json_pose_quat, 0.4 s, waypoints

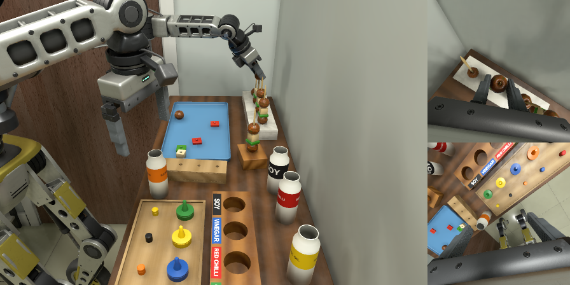R 497 -100 261, 1 9 -100, -24 -97 -9, 110. L 628 538 151, 48 33 -81, 56 -83 0, 31. Base. Camera 743 -558 551, -21 82 -53, 97 25 0
{"right": {"position": [0.497, -0.100, 0.261], "rotation": [0.046, -0.991, 0.122, -0.001], "gripper": 0.110}, "left": {"position": [0.628, 0.538, 0.151], "rotation": [0.089, -0.910, -0.280, -0.292], "gripper": 0.031}, "base": [0.000, 0.000, 0.000]}

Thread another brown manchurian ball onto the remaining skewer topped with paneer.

{"left": {"position": [0.627, 0.539, 0.111], "rotation": [0.089, -0.911, -0.280, -0.288], "gripper": 0.028}}
